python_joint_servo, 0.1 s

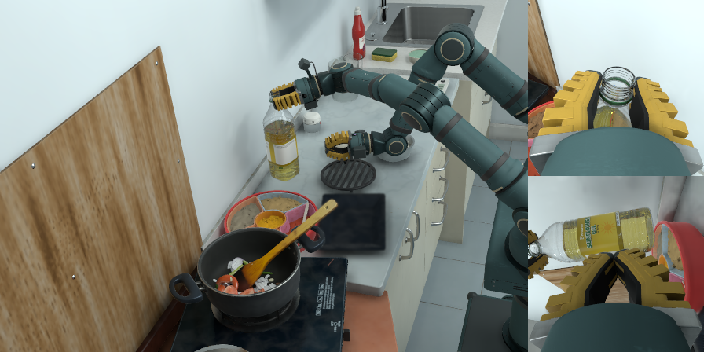R joints -17 45 -20 116 -21 -68 92, 671 -84 178, 93 37 0, 0 0 -100, 0. L joints -25 57 11 59 -110 67 -81, 789 -11 365, 87 46 -19, 46 -89 0, 29. Torso joints 90. Camera 85 1519 1212, 38 -75 -55, -92 -38 -12
right.servo_j([-0.296, 0.784, -0.352, 2.031, -0.367, -1.184, 1.603])
right.gripper.move(0.000)
left.servo_j([-0.429, 0.990, 0.195, 1.026, -1.926, 1.162, -1.415])
left.gripper.move(0.029)
torso.move(0.090)

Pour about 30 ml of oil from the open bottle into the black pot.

right.servo_j([-0.388, 0.833, -0.308, 2.005, -0.205, -1.165, 1.530])
right.gripper.move(0.001)
left.servo_j([-0.406, 0.949, 0.178, 1.067, -1.906, 1.233, -1.393])
left.gripper.move(0.020)
